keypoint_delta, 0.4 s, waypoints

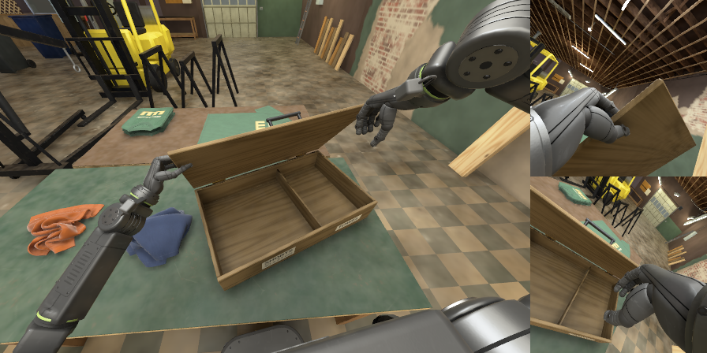R 226 210 337, 0 100 0, -21 0 98, 34, tips 13 16 105, 18 62 105, 3 62 105, -11 63 102, -23 65 92. L -214 315 370, 91 0 42, 36 52 -77, 4, tips 13 -29 105, 16 -45 105, 4 -46 105, -10 -46 102, -23 -46 92. Base. Head -12 45. Camera 693, 0 71 71, 100 0 0

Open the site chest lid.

R500500500499500505501500496t500499500i500500500m500499500r500499500l500500500 L480478542499493502501504498t506463479i500515493m500507497r500504498l501504498 B500500500 E500500
